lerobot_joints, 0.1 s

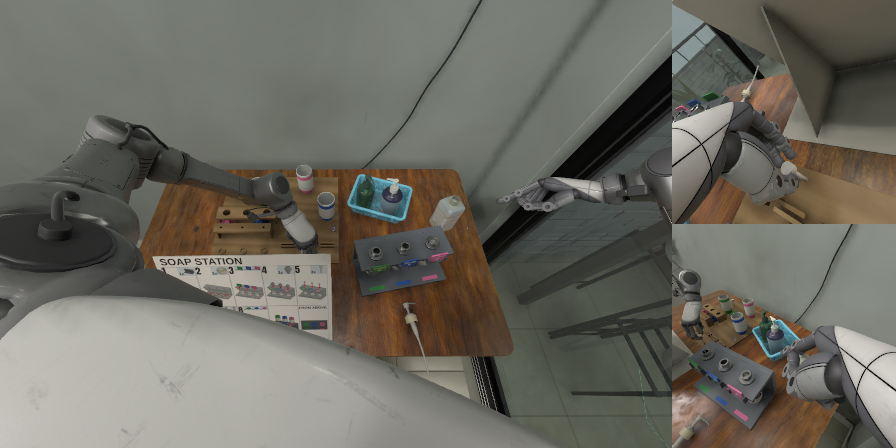R joints 35 44 -21 85 93 -84 -9, 618 -261 301, -47 33 -82, 68 73 -10, 0, tips 27 85 103, 30 114 134, 5 43 70, -11 40 63. L joints 45 57 -96 78 -47 42 61, 435 265 71, 0 0 -100, 37 93 0, 17, tips 16 -34 134, 26 -68 135, 7 -66 135, -11 -44 71. Torso joints 914. Base. Head 22 58. Camera 120 26 847, 49 20 -85, 37 -93 0
{"right_j1.pos": 35.3, "right_j2.pos": 44.2, "right_j3.pos": -20.9, "right_j4.pos": 84.8, "right_j5.pos": 92.8, "right_j6.pos": -83.6, "right_j7.pos": -9.0, "right_grip.pos": 0, "right_thumb_x.pos": 27.1, "right_thumb_y.pos": 85.2, "right_thumb_z.pos": 102.7, "right_index_x.pos": 30.3, "right_index_y.pos": 114.3, "right_index_z.pos": 134.1, "right_middle_x.pos": 5.3, "right_middle_y.pos": 43.3, "right_middle_z.pos": 70.3, "right_ring_x.pos": -10.8, "right_ring_y.pos": 40.3, "right_ring_z.pos": 63.0, "left_j1.pos": 44.6, "left_j2.pos": 57.2, "left_j3.pos": -96.3, "left_j4.pos": 77.8, "left_j5.pos": -47.1, "left_j6.pos": 42.0, "left_j7.pos": 60.9, "left_grip.pos": 16, "left_thumb_x.pos": 15.8, "left_thumb_y.pos": -34.0, "left_thumb_z.pos": 134.1, "left_index_x.pos": 26.0, "left_index_y.pos": -67.7, "left_index_z.pos": 135.3, "left_middle_x.pos": 6.7, "left_middle_y.pos": -65.9, "left_middle_z.pos": 135.4, "left_ring_x.pos": -10.8, "left_ring_y.pos": -43.6, "left_ring_z.pos": 71.1, "t1.pos": 913.6, "forward.pos": 0.0, "left.pos": 0.0, "turn_left.pos": 0.0, "pan.pos": 21.9, "tilt.pos": 58.1}

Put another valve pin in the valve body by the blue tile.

{"right_j1.pos": 35.3, "right_j2.pos": 44.2, "right_j3.pos": -20.9, "right_j4.pos": 84.8, "right_j5.pos": 92.8, "right_j6.pos": -83.6, "right_j7.pos": -9.0, "right_grip.pos": 0, "right_thumb_x.pos": 27.4, "right_thumb_y.pos": 85.6, "right_thumb_z.pos": 102.1, "right_index_x.pos": 30.8, "right_index_y.pos": 118.2, "right_index_z.pos": 131.8, "right_middle_x.pos": 5.6, "right_middle_y.pos": 43.2, "right_middle_z.pos": 70.0, "right_ring_x.pos": -10.8, "right_ring_y.pos": 40.1, "right_ring_z.pos": 63.7, "left_j1.pos": 44.6, "left_j2.pos": 57.2, "left_j3.pos": -96.3, "left_j4.pos": 77.8, "left_j5.pos": -47.1, "left_j6.pos": 42.0, "left_j7.pos": 60.9, "left_grip.pos": 11, "left_thumb_x.pos": 16.5, "left_thumb_y.pos": -36.2, "left_thumb_z.pos": 134.0, "left_index_x.pos": 26.0, "left_index_y.pos": -63.2, "left_index_z.pos": 135.3, "left_middle_x.pos": 6.7, "left_middle_y.pos": -62.5, "left_middle_z.pos": 135.4, "left_ring_x.pos": -10.8, "left_ring_y.pos": -43.9, "left_ring_z.pos": 70.4, "t1.pos": 913.7, "forward.pos": 0.0, "left.pos": 0.0, "turn_left.pos": 0.0, "pan.pos": 21.8, "tilt.pos": 58.1}
